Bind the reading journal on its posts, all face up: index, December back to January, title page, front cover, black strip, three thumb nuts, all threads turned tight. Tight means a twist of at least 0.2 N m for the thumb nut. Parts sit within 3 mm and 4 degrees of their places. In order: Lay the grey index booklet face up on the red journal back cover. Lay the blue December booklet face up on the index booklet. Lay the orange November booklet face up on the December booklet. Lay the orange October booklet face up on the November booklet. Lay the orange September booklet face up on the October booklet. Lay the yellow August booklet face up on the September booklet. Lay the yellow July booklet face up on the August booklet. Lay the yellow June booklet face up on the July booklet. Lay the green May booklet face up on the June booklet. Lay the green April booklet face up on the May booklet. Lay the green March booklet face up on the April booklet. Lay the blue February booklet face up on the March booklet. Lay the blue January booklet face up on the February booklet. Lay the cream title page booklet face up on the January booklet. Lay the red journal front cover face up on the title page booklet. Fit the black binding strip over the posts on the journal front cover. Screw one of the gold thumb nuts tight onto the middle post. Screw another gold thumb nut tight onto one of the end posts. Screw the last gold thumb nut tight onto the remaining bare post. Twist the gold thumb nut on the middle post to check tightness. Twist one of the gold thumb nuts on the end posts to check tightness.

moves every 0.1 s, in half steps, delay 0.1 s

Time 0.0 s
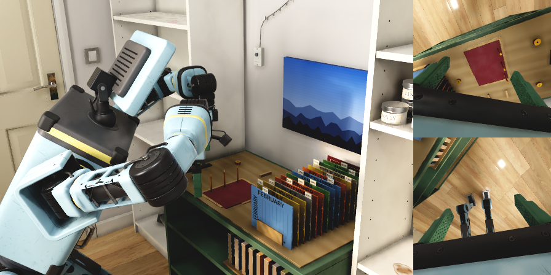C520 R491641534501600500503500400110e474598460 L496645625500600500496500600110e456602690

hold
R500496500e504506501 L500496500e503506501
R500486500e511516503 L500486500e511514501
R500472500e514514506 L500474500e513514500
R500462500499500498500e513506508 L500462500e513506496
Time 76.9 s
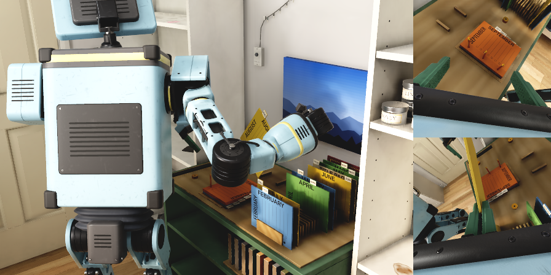C520 R547635592448551568585536538003e513615510 L495662664562570466452500412110e386620668

R431498566511520547500e462540506
R422506558509522548500
R416514554506522546500
R415520550506524544500
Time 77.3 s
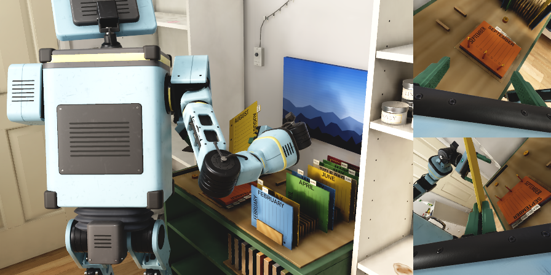C520 R530636605446528579573562528003e502623511 L495662664562570466452500412110e386620668

R415528544503526543500e401526506
R417534535499528542500e390518510
R426542525496530541500e385510515
R439552519494530542500e401490506
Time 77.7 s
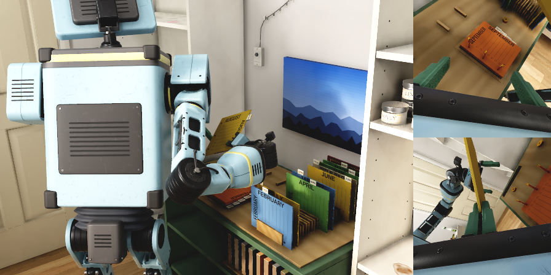C520 R513643613457512590554583515003e479627513 L495662664562570466452500412110e386619668

R459566515494530540500e442474497
R480580509492530540500e484472490
R501594504490528541500e506492494
R513600502487524540500e509520508
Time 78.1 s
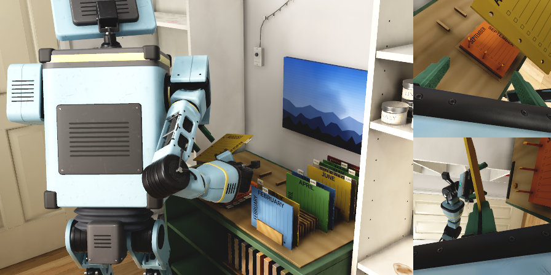C520 R507660616476506597526596500003e472623512 L495662664562570466452500412110e386620668

R525590505487520533500e507534517
R529570505489514526500
R520538504495508516500
hold
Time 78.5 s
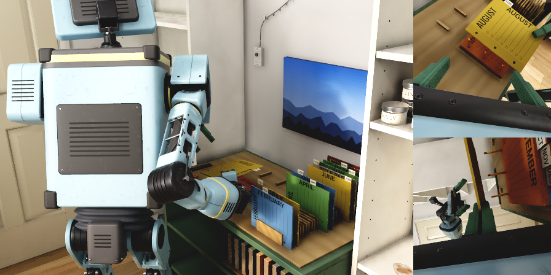C520 R512675617485509598505599491003e475629515 L495662664562570466452500412110e386620668

hold
R500498500
R501500502
R504504513502498499500
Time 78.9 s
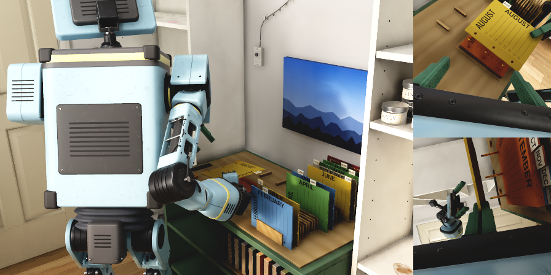C520 R512675618485510598505599491003e475629515 L495662664562570466452500412110e386620668

R506506525
R505508522500498500500
R502510512
R501514504
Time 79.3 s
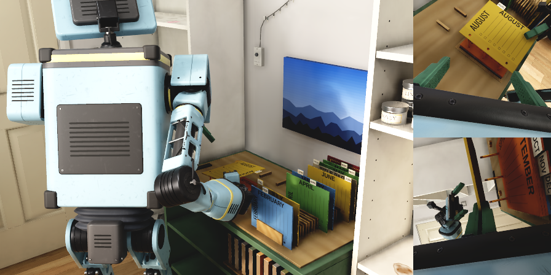C520 R513677622484509598506599491003e479633516 L495662664562570466452500412110e386620668

R501516502
R500520500
R500520500
R500514500
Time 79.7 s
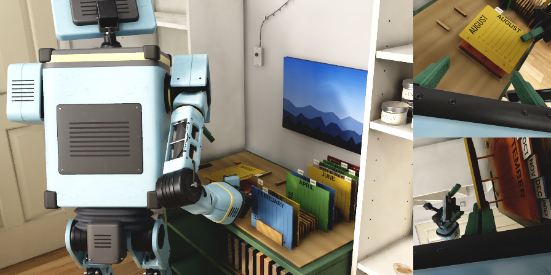C520 R513681622484509598506599491003e479635518 L495662664562570466452500412110e386620668

hold
hold
hold
R500520500494500495500e499506504
R500540500489500491500e502510508
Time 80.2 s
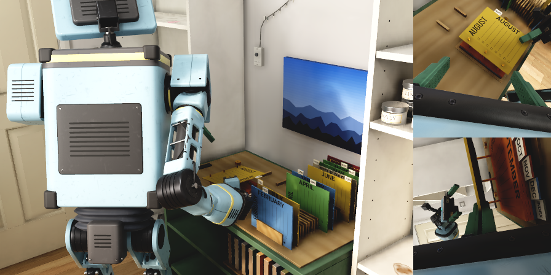C520 R513682622484510598506599491003e479636518 L495662664562570466452500412110e386620668

R498538501491500492500e504508505
R500522500494500495510e503504503
R500512500495500497509e501502502
hold
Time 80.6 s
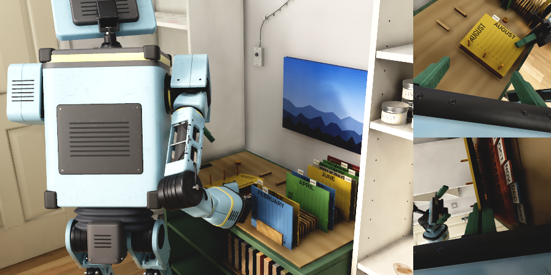C520 R513689622484517597511598485013e480637519 L495662664562570466452500412110e386620668

hold
R497500499500498500500
R479500488499486503500
R457500478497474505500
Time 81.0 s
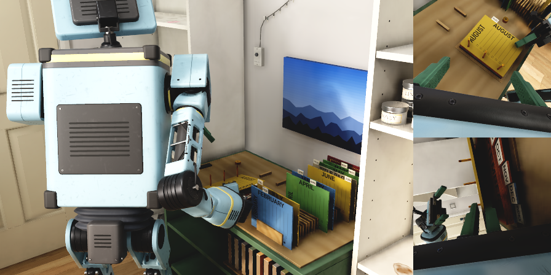C520 R511689621480518596511598484012e481636518 L495662664562570466452500412110e386620668

R446500469495468506500
R443498459495466506500
R441488439497468499500e512456471
R442474418498470492500e494440466
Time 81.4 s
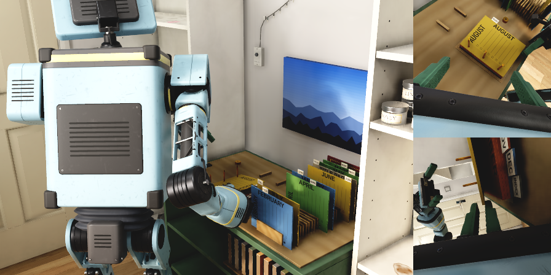C520 R501689614460520589512598484012e487629513 L495662664562570466452500412110e386620668

R459458404497466484500e501418458
R483444399499462477500e521408460
R512436404500460473500e521414468
R533434412501462470500e492442482
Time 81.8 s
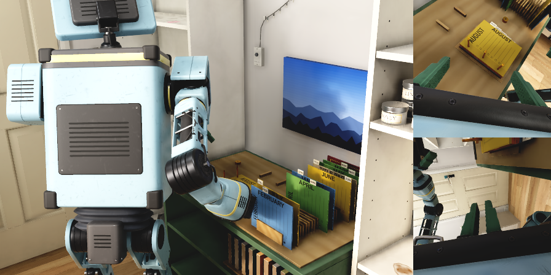C520 R494679592442528576529595488012e489610505 L495662664562570466452500412110e386620668

R551432421502464466500e471474495
R562434426503466463500e469498501
R575438432502468461500e482522508
R582444441502470461500e506524506
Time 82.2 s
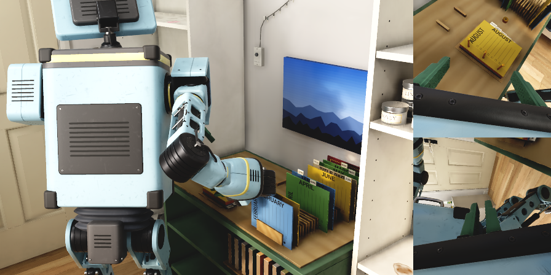C520 R508663573433547558558581501012e483608505 L495662664562570466452500412110e386620668

R587452449502472461500e533502498
R590458459504472459500e548482493
R590468467506474458500e549482495
R588474472508476458500e544488499
